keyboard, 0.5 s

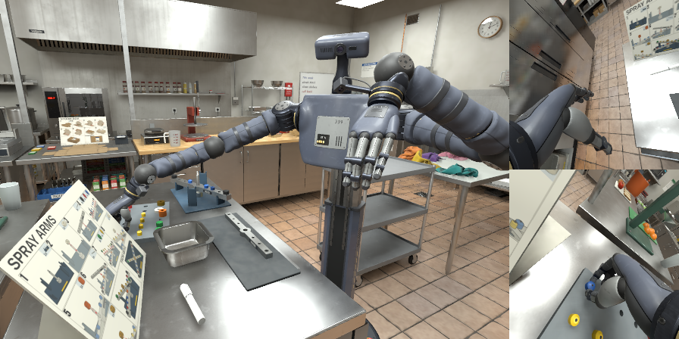R -464 460 862, 0 100 0, -92 0 -40, 6, tips 15 31 124, 16 60 125, 7 43 69, -10 40 61, -21 40 55. L 206 147 517, 0 100 0, 60 0 80, 96, tips 15 12 123, 21 -106 124, 4 -106 125, -13 -107 122, -28 -104 102. Base. Camera 1392, 0 26 97, 100 -1 0

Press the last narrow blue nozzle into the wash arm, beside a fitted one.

R> d3 r34 w13 x6 middle 0 0 -4 ring 0 1 -4 little -1 0 -3
